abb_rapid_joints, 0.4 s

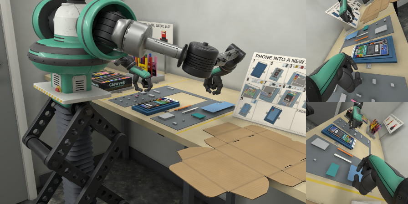R joints 64 54 -67 80 107 -68 -66, 517 -231 97, 0 0 -100, 15 99 0, 2, tips 18 35 106, 19 60 108, 6 43 74, -10 40 66, -21 39 60. L joints 84 63 -111 119 65 -26 9, 407 117 48, 4 -7 -100, -57 82 -7, 0, tips 18 -36 106, 18 -58 108, 6 -43 74, -10 -40 66, -21 -39 60. Torso joints 306. Base. Camera -534 -1125 522, 59 74 -32, 78 -63 -1
T_ROB_R: MoveAbsJ [64.3,53.8,-66.7,80.2,107.1,-67.9,-65.9], vmax, fine, tool0;
T_ROB_R: g_MoveTo 1.9;
T_ROB_R: Set_thumb [17.6,34.6,106.5];
T_ROB_R: Set_index [18.6,59.5,107.6];
T_ROB_R: Set_middle [6.3,43.4,74.4];
T_ROB_R: Set_ring [-9.8,40.3,66.0];
T_ROB_R: Set_little [-21.2,38.9,59.6];
T_ROB_L: MoveAbsJ [84.2,63.2,-110.7,118.7,64.8,-25.9,9.4], vmax, fine, tool0;
T_ROB_L: g_MoveTo 0.0;
T_ROB_L: Set_thumb [18.0,-36.2,105.8];
T_ROB_L: Set_index [18.5,-58.3,107.6];
T_ROB_L: Set_middle [6.3,-43.4,73.8];
T_ROB_L: Set_ring [-9.7,-40.4,66.3];
T_ROB_L: Set_little [-21.4,-39.4,59.7];
Set_torso [306.3];
Set_base [0.0,0.0,0.0];

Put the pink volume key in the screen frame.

T_ROB_R: MoveAbsJ [64.3,53.8,-66.7,80.1,107.1,-67.9,-66.0], vmax, fine, tool0;
T_ROB_R: Set_thumb [17.7,34.4,106.6];
T_ROB_R: Set_index [18.5,59.6,107.7];
T_ROB_R: Set_middle [6.3,43.4,74.5];
T_ROB_R: Set_ring [-9.9,40.1,65.3];
T_ROB_R: Set_little [-21.0,39.0,59.7];
T_ROB_L: MoveAbsJ [83.7,65.0,-109.0,107.7,112.0,-30.6,-51.9], vmax, fine, tool0;
T_ROB_L: Set_thumb [18.0,-36.3,105.5];
T_ROB_L: Set_index [18.4,-58.4,107.6];
T_ROB_L: Set_middle [6.3,-43.5,74.6];
T_ROB_L: Set_ring [-9.8,-40.4,66.5];
T_ROB_L: Set_little [-21.2,-39.5,59.7];
Set_base [0.1,0.0,0.0];
